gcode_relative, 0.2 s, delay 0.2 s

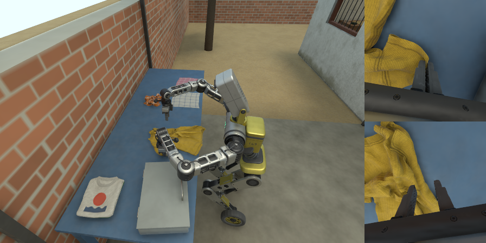R 542 -95 118, 0 0 -100, 12 -99 0, 34. L 480 183 27, 1 -5 -100, -12 99 -5, 3. Base. Camera 159 952 1013, 19 -74 -65, -97 -24 -1

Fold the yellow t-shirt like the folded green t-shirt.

T1 G91 G1 X-10.5 Y20.1 Z-13.4
T2 G91 G1 X0.0 Y0.0 Z0.0 A0.0 B0.0 C0.0 S0.0
